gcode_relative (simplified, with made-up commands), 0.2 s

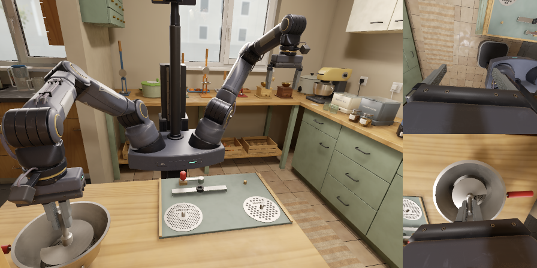R 612 -311 995, 0 0 -100, 10 -100 0, 11. L 228 409 1219, 0 0 -100, 0 -100 0, 110. Base. Camera 1016 -103 1370, -89 21 -40, 21 98 4

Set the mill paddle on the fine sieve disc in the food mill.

T1 G91 G1 X-0.3 Y0.7 Z-11.9 A0.0 B0.0 C0.0 S0.0
